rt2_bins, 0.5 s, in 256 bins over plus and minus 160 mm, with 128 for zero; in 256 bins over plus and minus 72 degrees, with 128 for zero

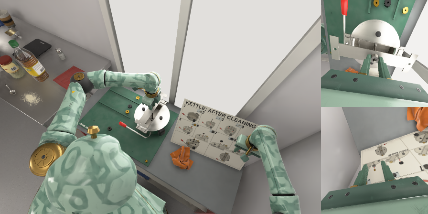R 531 -357 176, 2 -1 -100, -1 100 -1, 38. L 530 149 191, 0 0 -100, 100 -1 0, 22. Base. Camera 120 -118 966, 47 24 -85, 50 -87 2

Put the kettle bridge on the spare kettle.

0 128 128 128 128 128 128 167 128 128 121 128 128 128 254 128 128 128
